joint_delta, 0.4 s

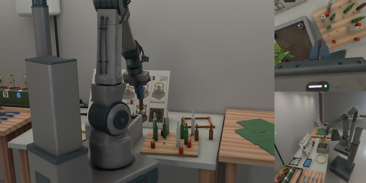R joints 1 2 34 130 -13 33 29, 410 197 976, 30 7 -95, 23 -97 0, 6. Torso joints 461. Base. Camera -651 -845 1367, 69 69 -24, 70 -71 -3

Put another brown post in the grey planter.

R469428502566688482142494 B500500500
